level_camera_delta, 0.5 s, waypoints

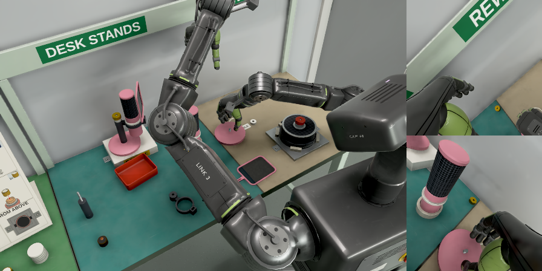R 55 787 840, 1 100 -2, -66 2 75, 40, tips 15 19 125, 21 74 126, 4 74 125, -12 75 122, -28 76 109. L -8 534 858, 0 100 0, 38 0 -93, 96, tips 15 12 123, 21 -106 124, 4 -106 125, -13 -107 122, -28 -104 102. Base. Camera 1647, -3 71 71, 100 4 0

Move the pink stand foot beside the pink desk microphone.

R500516501500500500488t500506500i500493500m500495500r500495500l500495500 L500500500500500500500 B500500500
